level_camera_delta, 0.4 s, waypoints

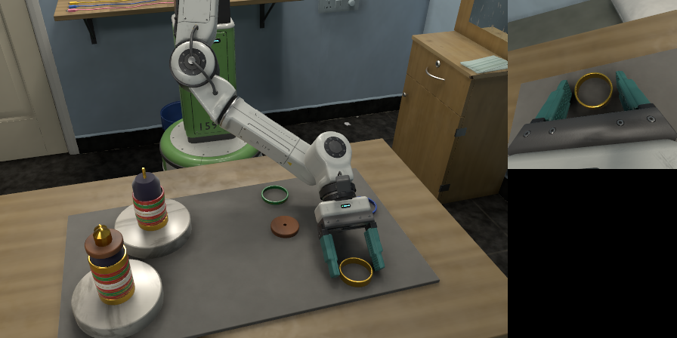R 180 641 586, 17 53 -83, -98 0 -19, 73. Base. Camera 669, 0 58 81, 100 1 0

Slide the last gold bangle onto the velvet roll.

R500500501500500500480 B500500500
